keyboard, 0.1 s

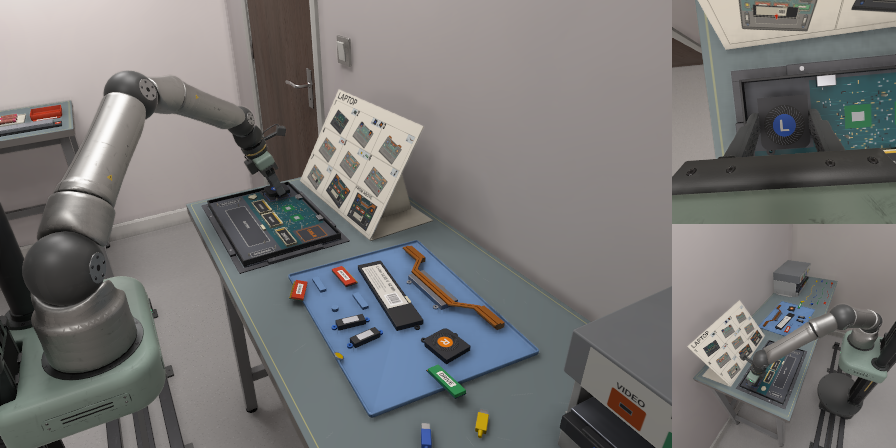R -202 610 1326, 32 94 15, 43 0 -90, 57. Base. Camera 648, -2 49 87, 100 5 0

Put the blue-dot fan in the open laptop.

> f2 x8
